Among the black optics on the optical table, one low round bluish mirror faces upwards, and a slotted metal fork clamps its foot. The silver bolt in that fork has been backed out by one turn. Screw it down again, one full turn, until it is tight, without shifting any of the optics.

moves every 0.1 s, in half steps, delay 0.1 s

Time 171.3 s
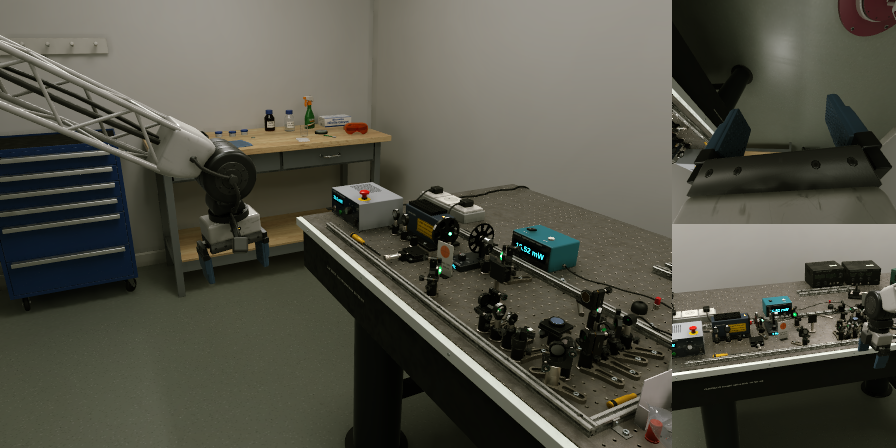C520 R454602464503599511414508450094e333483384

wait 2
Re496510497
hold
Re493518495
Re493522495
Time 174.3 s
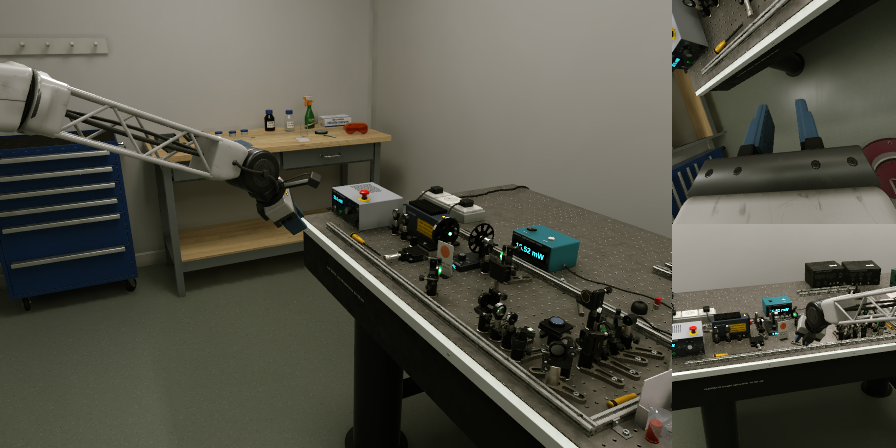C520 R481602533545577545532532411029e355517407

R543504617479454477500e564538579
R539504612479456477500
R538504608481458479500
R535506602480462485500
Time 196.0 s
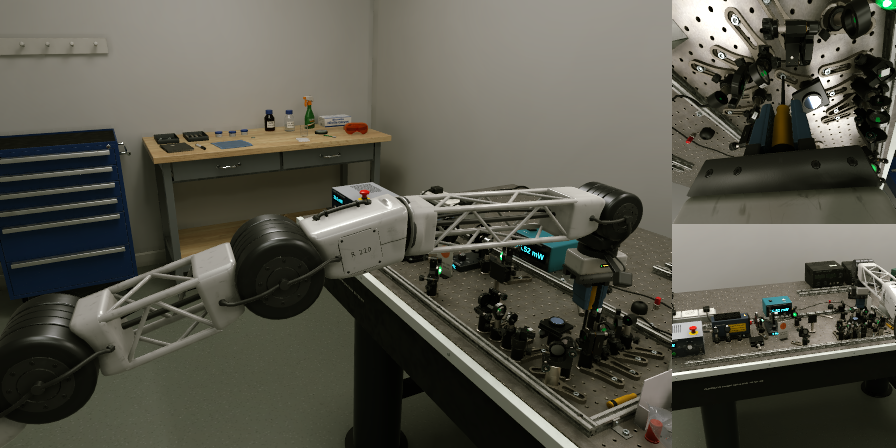C520 R626626473500600500400500501020e477582427

R502508498502602500500
R502508500500600500500
R502508498500592502500
R502508500500572502500
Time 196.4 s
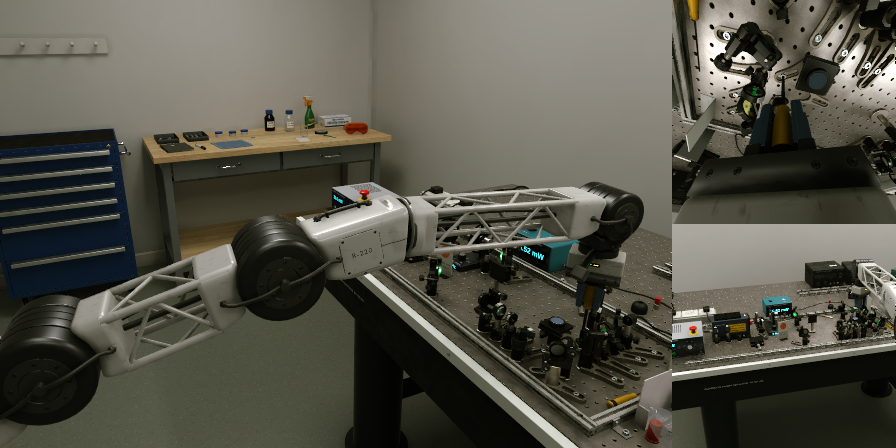C520 R626626473500600500424500565020e477583427

R500508498500548500500
hold
hold
R500508500500502502500
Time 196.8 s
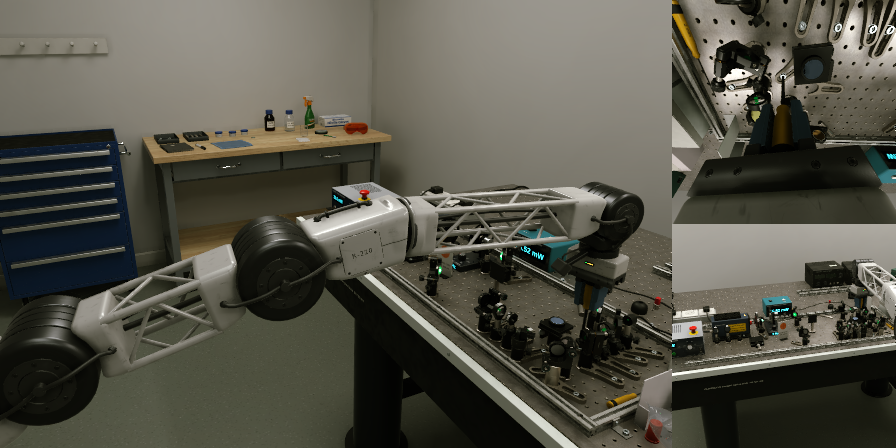C520 R626626473501600500439500580020e477582427

hold
hold
R500500500500500500500
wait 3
R500500500500500500510
R500500500500500500508
hold
hold
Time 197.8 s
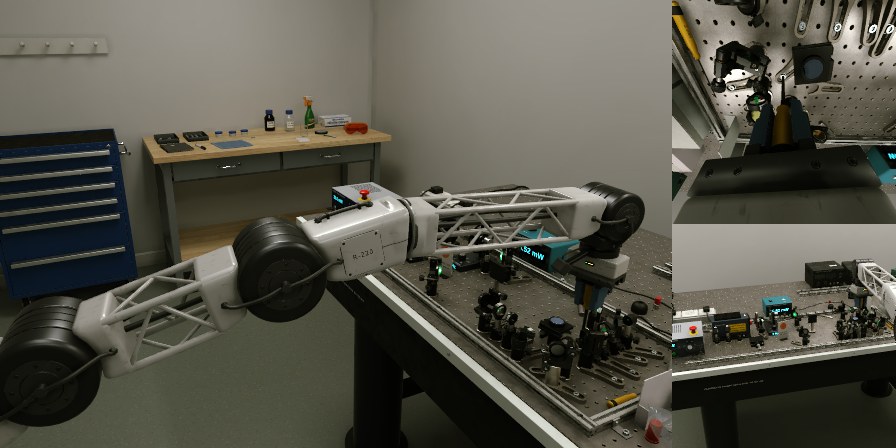C520 R626626473500600500440500580020e477583427

hold
hold
hold
hold
R498496498500494500500
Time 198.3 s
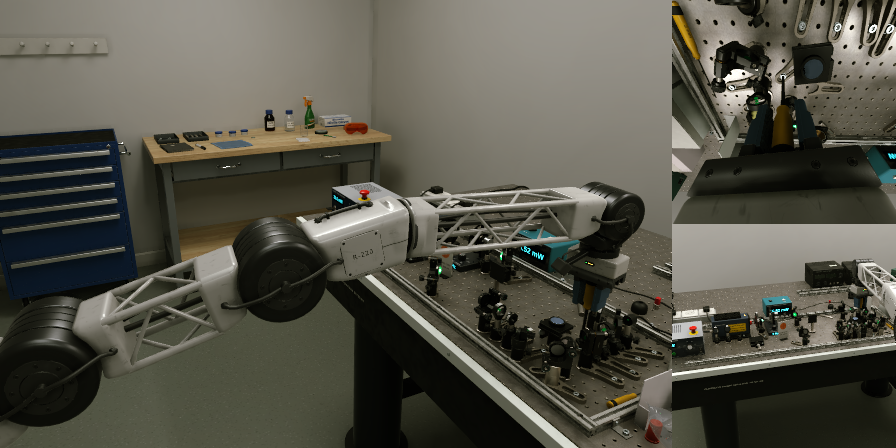C520 R626626473500600500440500580028e477583427

R498492498500482500500
R498494498500452500500
R500498498500420500500
R500500500500402500500
